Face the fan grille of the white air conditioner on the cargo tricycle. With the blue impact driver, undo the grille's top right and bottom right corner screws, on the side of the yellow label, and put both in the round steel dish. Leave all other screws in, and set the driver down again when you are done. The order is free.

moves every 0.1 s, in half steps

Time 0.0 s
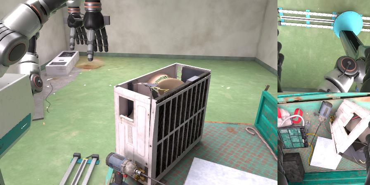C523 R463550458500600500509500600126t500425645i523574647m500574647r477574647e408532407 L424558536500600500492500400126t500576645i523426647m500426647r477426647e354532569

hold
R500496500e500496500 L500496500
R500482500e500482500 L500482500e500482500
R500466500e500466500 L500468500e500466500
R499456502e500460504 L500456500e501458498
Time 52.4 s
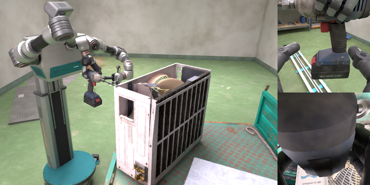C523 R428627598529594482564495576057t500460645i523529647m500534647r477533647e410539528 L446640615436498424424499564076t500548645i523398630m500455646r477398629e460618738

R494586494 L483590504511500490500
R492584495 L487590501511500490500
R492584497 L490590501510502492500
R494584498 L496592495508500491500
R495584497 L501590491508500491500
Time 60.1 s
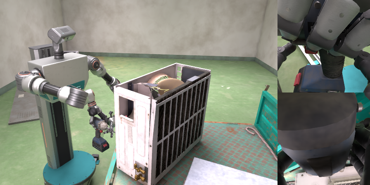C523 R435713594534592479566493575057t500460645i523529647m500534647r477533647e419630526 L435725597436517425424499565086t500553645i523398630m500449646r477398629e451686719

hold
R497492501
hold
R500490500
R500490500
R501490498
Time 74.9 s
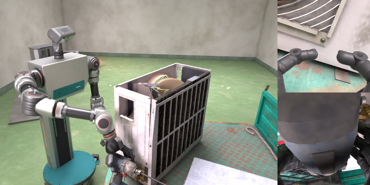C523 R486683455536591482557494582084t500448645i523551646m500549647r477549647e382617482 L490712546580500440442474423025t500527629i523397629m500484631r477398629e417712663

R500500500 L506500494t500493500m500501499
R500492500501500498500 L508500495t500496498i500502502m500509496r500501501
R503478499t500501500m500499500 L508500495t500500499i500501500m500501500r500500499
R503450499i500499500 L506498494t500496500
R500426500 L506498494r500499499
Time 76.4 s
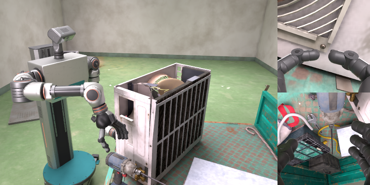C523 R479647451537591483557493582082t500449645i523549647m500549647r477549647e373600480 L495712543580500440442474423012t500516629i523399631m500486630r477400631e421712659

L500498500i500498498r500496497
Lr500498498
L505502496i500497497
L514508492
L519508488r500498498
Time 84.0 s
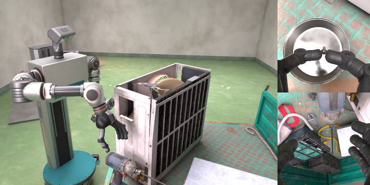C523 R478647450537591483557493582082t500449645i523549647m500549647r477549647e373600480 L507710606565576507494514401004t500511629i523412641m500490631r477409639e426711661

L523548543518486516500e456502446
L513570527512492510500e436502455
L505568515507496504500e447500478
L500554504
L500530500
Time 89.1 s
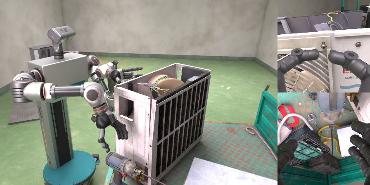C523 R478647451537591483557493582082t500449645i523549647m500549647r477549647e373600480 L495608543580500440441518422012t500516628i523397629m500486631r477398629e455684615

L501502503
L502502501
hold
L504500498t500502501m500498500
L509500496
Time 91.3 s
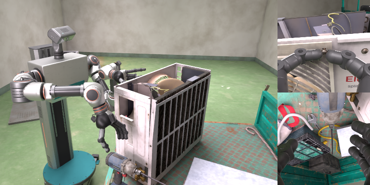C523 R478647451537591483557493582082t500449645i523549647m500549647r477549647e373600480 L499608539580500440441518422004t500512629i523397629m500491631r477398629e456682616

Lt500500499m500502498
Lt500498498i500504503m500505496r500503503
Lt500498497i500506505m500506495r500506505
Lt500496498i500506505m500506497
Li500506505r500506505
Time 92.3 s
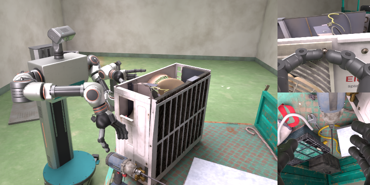C523 R478647451537591483557493582082t500449645i523549647m500549647r477549647e373600480 L499608539580500440441518422003t500512629i523412639m500491631r477408638e456682616

hold
Li500505503r500501501
Lr500503502
L497500501
Lr500501500
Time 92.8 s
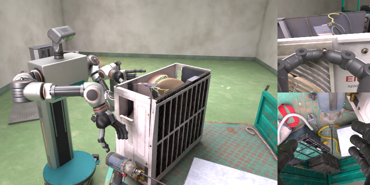C523 R478647451537591483557493582082t500449645i523549647m500549647r477549647e373600480 L499608540580500440441518421003t500512629i523418643m500491631r477411640e456683616

L496500502
L495500504r500501500
L495500504r500504502
L492500505
L490502508r500505503
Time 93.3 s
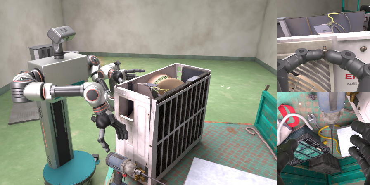C523 R478647451537591483557493582082t500449645i523549647m500549647r477549647e373600480 L498608541580500440441518422003t500512629i523418643m500491631r477414641e456683616

L486502510
L481500514
L478498519
L482498517
L490500508
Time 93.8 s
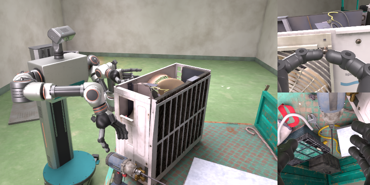C523 R478647451537591483557493582082t500449645i523549647m500549647r477549647e373600480 L493608545580500439440517422003t500512629i523418643m500491631r477418643e454685617

hold
hold
L503534525504492509500
L505568553507484519500
L504578562509482520500
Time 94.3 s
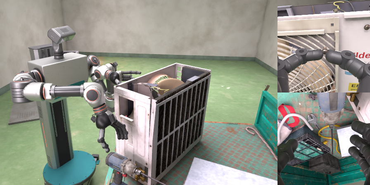C523 R478647450537591483557493582082t500449645i523549647m500549647r477549647e373600480 L493616551583507444444516419003t500512629i523418643m500491631r477418643e451689619

L502578560508482521500
L503578559508482521500e458536528
L505578560510480521500e460534529
L505580560509480523500e465530532
L505580560508480521500e469530535
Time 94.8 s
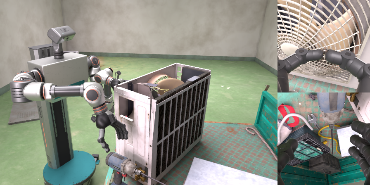C523 R478647451537591483557493582082t500449645i523549647m500549647r477549647e373600480 L494638568587527460456512411003t500512629i523418643m500491631r477418643e442699629

L507580559508482521500e462528533
L509580558509482523500e438528520
L512580555509480523500e435522516
L516582550510480521500
L521582549510480521500
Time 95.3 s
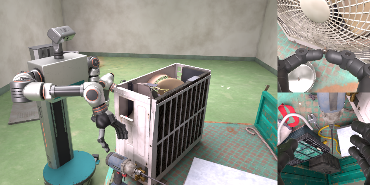C523 R478647450537591483557493582082t500449645i523549647m500549647r477549647e373600480 L497661584585547478469512406003t500512629i523418643m500491631r477418643e428706637

L524584548509480523500
L522582547509480523500
L522582547509482523500
L524582548509482523500
L524584548508480521500
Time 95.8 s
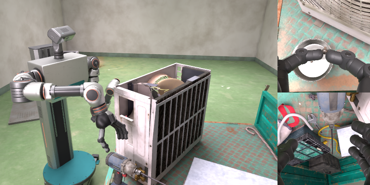C523 R478647451537591483557493582082t500449645i523549647m500549647r477549647e373600480 L503685598575566498484515402003t500512629i523418643m500491631r477418643e423709644

L524582548508480521500e475504503
L523582546508482521500e477502499
L519586538507484519500e475502498
L515590533508488514500e473504504
L509588520504492509500
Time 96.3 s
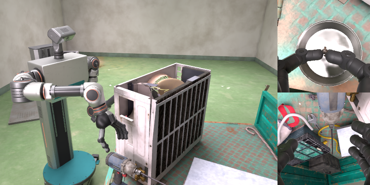C523 R478647451537591483557493582082t500449645i523549647m500549647r477549647e373600480 L509710610561578514497520402003t500512629i523418643m500491631r477418643e416710646

L504580509502496504500
L501564503
L500546500
L500524500
hold
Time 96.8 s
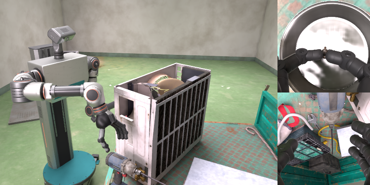C523 R478647451537591483557493582082t500449645i523549647m500549647r477549647e373600480 L510725611559579516498522402003t500512629i523418643m500491631r477418643e412711650

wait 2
Lm500504497
Lt500499499m500502499
Lt500501500m500499500
Lt500502500
Lt500503500m500497500
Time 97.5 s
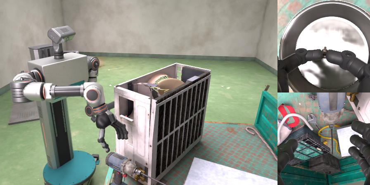C523 R478647451537591483557493582082t500449645i523549647m500549647r477549647e373600480 L509725611559579516498521402004t500513629i523418643m500491631r477418643e412711650

Lt500503500m500497500
Lt500504500i500490494m500494500r500490494
Li500486492r500487492
Lt500502500i500485490r500484489
Li500488491r500488491
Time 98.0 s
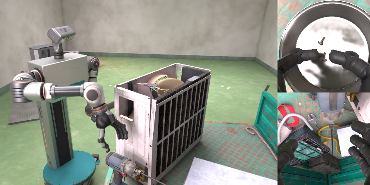C523 R478647451537591483557493582082t500449645i523549647m500549647r477549647e373600480 L509725611559579516498521402014t500517629i523405635m500485631r477405635e412711650

Li500492494m500500499r500492493
Lr500495496
Li500497498
Lr500498499
hold
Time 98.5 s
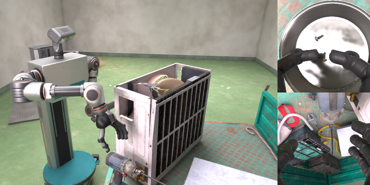C523 R478647451537591483557493582082t500449645i523549647m500549647r477549647e373600480 L509725611559579516498521402014t500517629i523398630m500485630r477398629e412711650

hold
Lr500499499
L500482500t500505500m500494500
L500446500t500511500m500489500
L500424500498500499500t500513501m500487500
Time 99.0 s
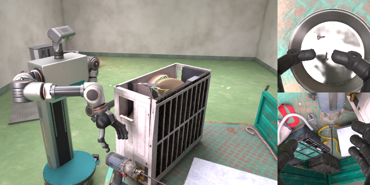C523 R478647451537591483557493582082t500449645i523549647m500549647r477549647e373600480 L509717611559579516498521402026t500522629i523398629m500479630r477399631e413711648

L500418500498502496500m500491500
L500418500495504492500
L499420502492504486500
L499424502492504483500t500501499
L499430502491506485500
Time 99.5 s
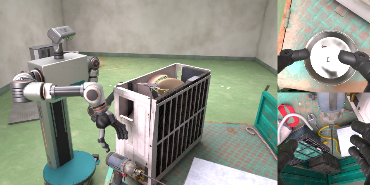C523 R478647451537591483557493582082t500449645i523549647m500549647r477549647e373600480 L509695611568572508496515401040t500530629i523398629m500472630r477399631e418710645

L500450500491504487500
L502480501
hold
hold
hold
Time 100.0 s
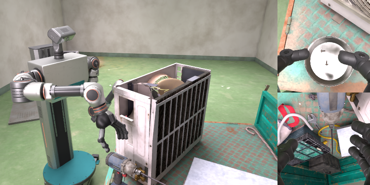C523 R478647451537591483557493582082t500449645i523549647m500549647r477549647e373600480 L509690612571570505495512401040t500530629i523398629m500472630r477399631e419710645

hold
hold
hold
hold
hold
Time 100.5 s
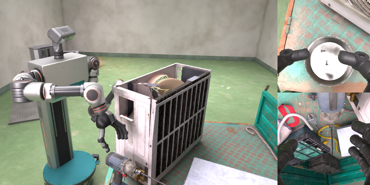C523 R478647451537591483557493582082t500449645i523549647m500549647r477549647e373600480 L509690612571570505495512401040t500530629i523398629m500472630r477399631e419710645

done
